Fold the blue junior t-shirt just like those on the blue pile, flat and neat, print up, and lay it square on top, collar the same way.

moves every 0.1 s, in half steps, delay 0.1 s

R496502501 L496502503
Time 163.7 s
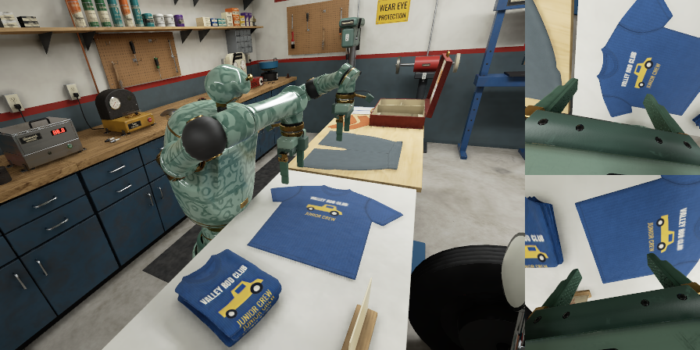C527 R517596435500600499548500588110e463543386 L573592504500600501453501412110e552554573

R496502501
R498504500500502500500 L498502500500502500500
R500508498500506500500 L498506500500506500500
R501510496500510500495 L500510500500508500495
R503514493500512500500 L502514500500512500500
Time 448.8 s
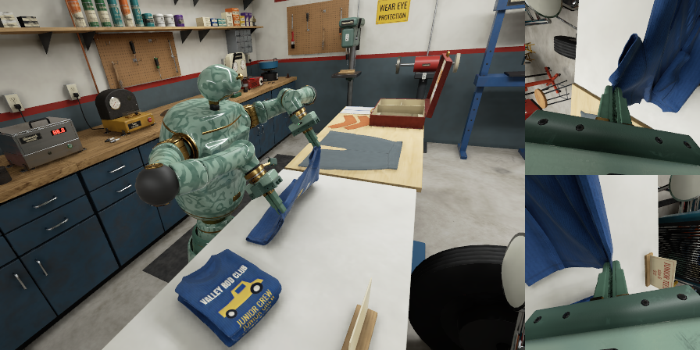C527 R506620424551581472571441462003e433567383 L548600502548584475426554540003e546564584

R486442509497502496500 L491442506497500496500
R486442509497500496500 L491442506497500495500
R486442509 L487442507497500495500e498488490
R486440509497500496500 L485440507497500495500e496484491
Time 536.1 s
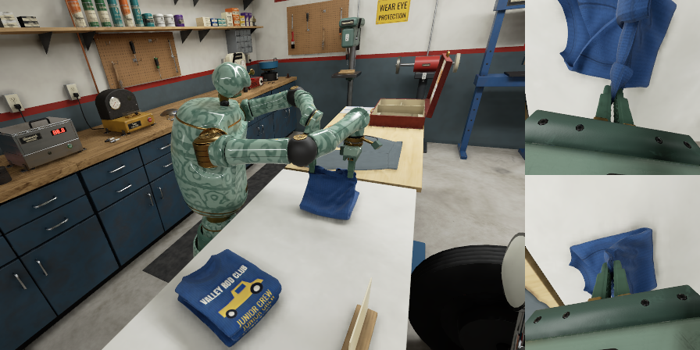C527 R577626480497600495452494412007e523576436 L543627498502600492452494413006e534563574

R509524523496500501500 L511524524496500503500
R509532525496500501500 L511530524496500503500
R511536524494500501500 L511536524496500501500
R511538524495500503500 L511540524496500501500
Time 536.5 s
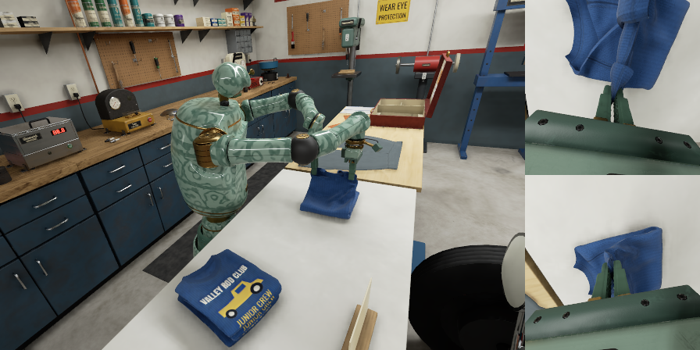C527 R579632485496600492452491413007e525578444 L546632503500599489452491413006e536568581

R509538525496500503500 L511538522495500503500
R509540523496500501500 L511538522
R508536521496500501500 L510538520496500501500
R506532517 L508534517496500501500
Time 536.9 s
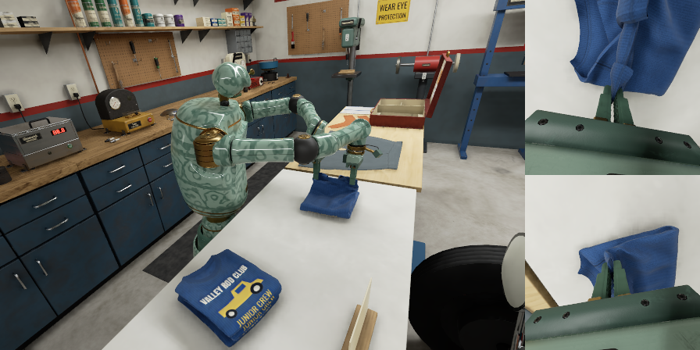C527 R582641490494599488453487413007e527582454 L549641508498599486452487413006e536575587

R505528515498500500500 L505528515496500501500
R502520510 L502520512
R499512506 L502512508
R498504502498500498500
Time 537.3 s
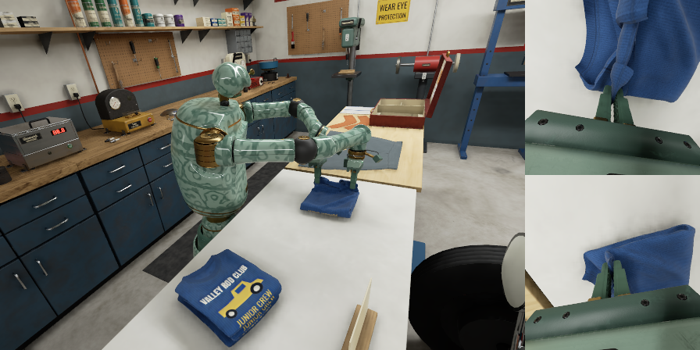C527 R584647493492599487453485413007e527586461 L550648512498599484452485414006e536580591

hold
hold
hold
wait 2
R496498499
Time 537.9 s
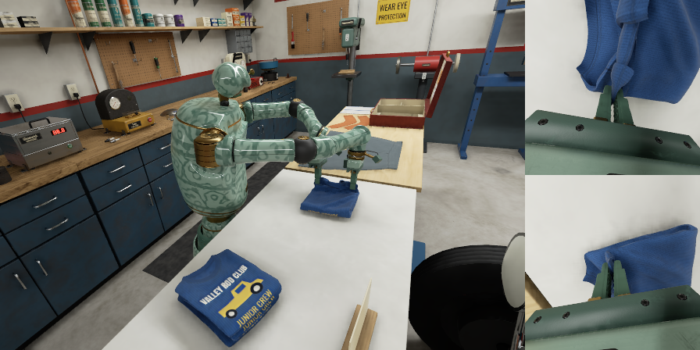C527 R584648494493599486453484413007e527586462 L551648512498599484452485414006e536581591

hold
R496500499 L498500500
hold
hold
L498498500500500500510
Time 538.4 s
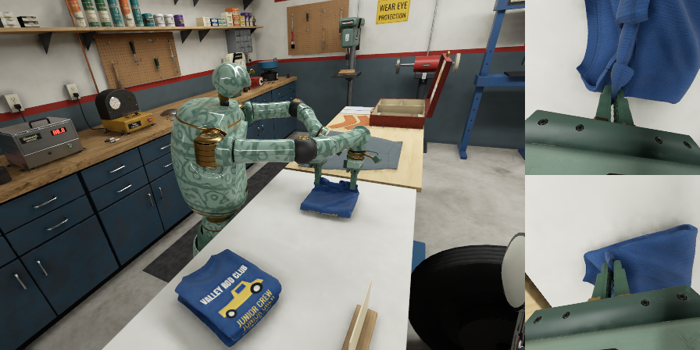C527 R584648494493599486453484413007e527586462 L551648512498599484452485414006e536581591

R496498501502500500505 L498498502
R499498504504500499514 L501498504502500500504
R500498508505500497500 L502498508505500497500
R502496510507500496515 L502498510507498494514
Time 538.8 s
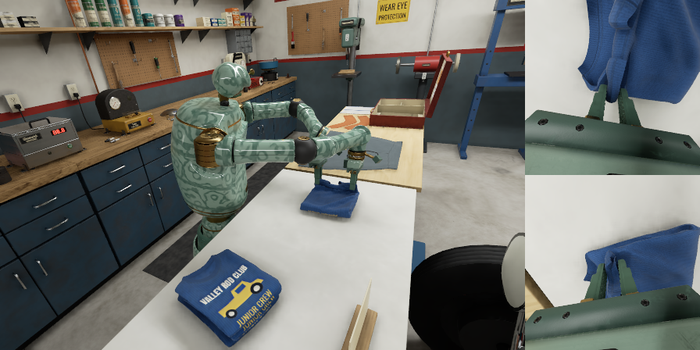C527 R584648494493599488453486413021e527586462 L551648512498599485452486413020e536581591

R502494510509500496500 L504496511509498494500
R502494512509500494513 L504494511509500496514
R502494512 L504494511
R502492512504500499514 L502492512504500497514
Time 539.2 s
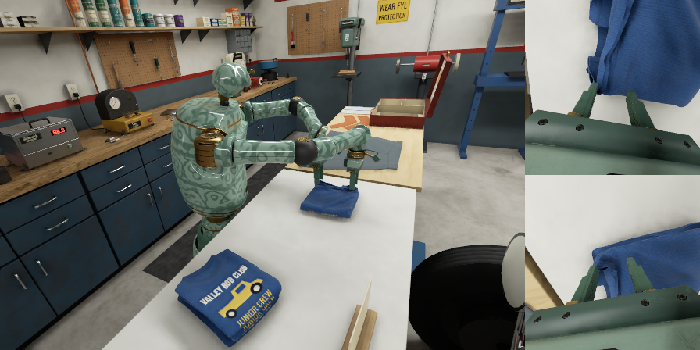C527 R586647497497600494452493412049e527587460 L552647515501600491452493412048e536578590

R503486514 L505486513
R502482512502498498508 L505482513502500500508
R502480508 L502480510502500500500
R501480504502500498500 L499482506
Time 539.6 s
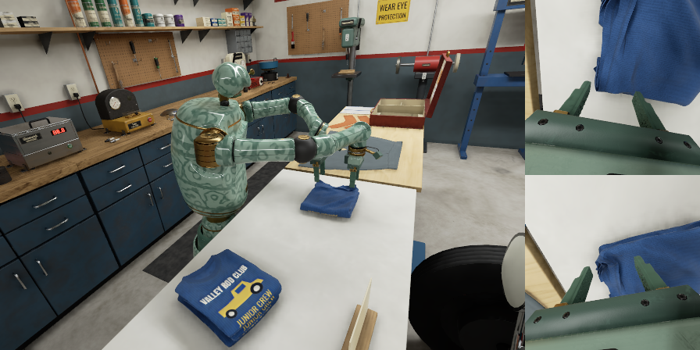C527 R587644499498600495453495412070e527585462 L554644518502600493452495412070e536576591

R498480502 L499480504502500500500
R496478501500500500504 L498478502502500500504
R496476501 L498476498
R496476501 L498476498
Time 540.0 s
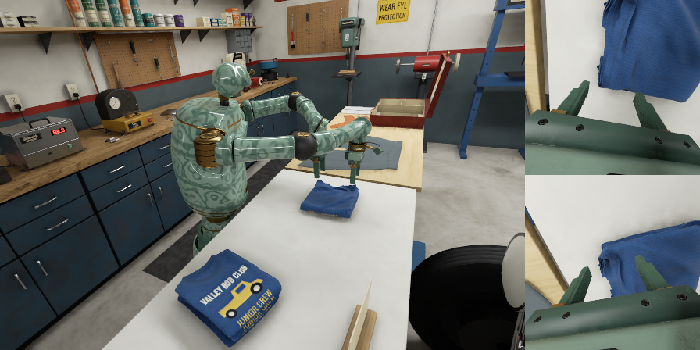C527 R587639500498600496453495412074e527583462 L554640518503600494452496412074e536573592

R496480499 L498480500
R496488499 L498488500
R496494499 L498494500
hold
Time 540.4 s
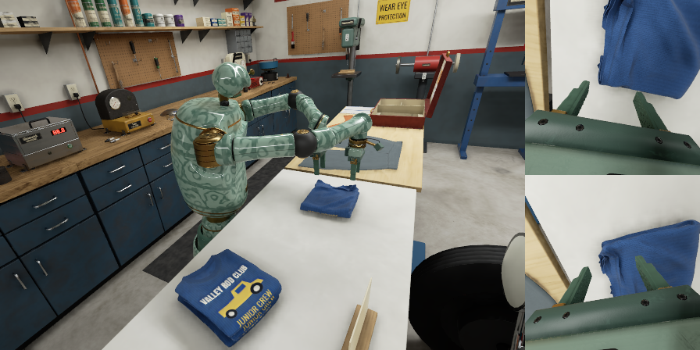C527 R587636500498600496453495412074e527580462 L554637518503600494452496412074e536570592

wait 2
R498498500
hold
L496500501
hold
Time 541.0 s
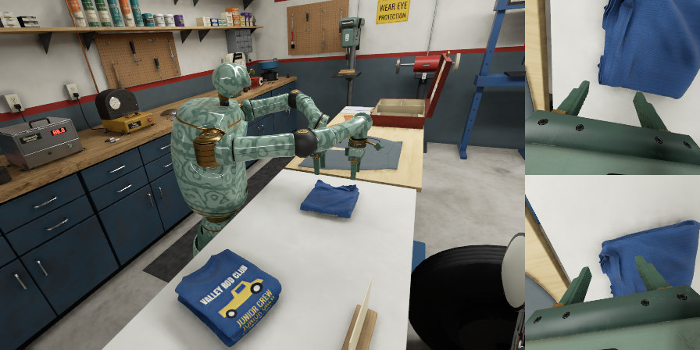C527 R587636500498600496453495412074e527580463 L554636518503600494452496412074e536570592

hold
hold
R496504501 L498504500
R496510501 L498510500
R496520501 L500520502498500500500
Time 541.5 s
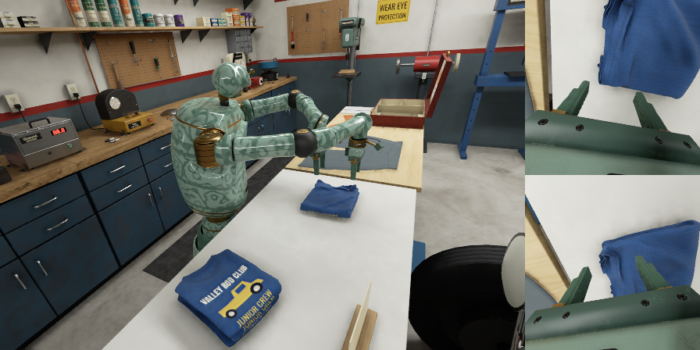C527 R587636500498600496453495412074e527580463 L554637518503600494452496412074e536570592

R498528502 L500528502498500502497
R498536502498500500500 L501536504
R496542503498500500497 L501542504498500500500
R498542502498500500500 L503542504498500500500
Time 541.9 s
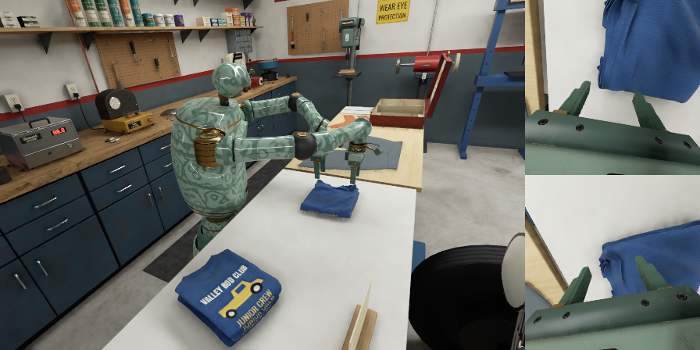C527 R588642500498600495453494412074e527584465 L554643519501600493452495412071e536574592

R499542504498500500497 L503542504498500502500
R497538505498500500500 L500538502
R496532503498500500500 L500532502498500500500
R498522500 L498522502
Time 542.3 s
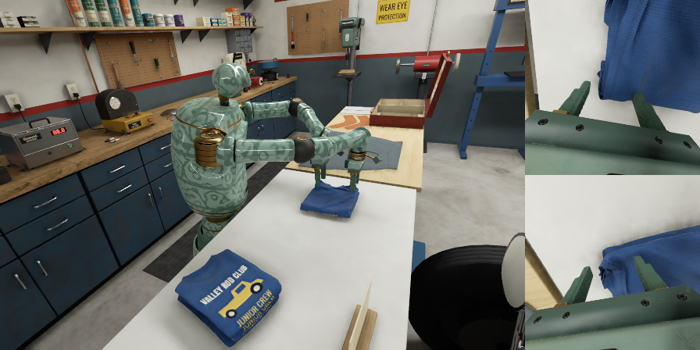C527 R588651501497600494453493412070e526589469 L555652519500600492452493412071e536581592

R496512501 L500512502
R496504501 L498506500
L498502500
hold
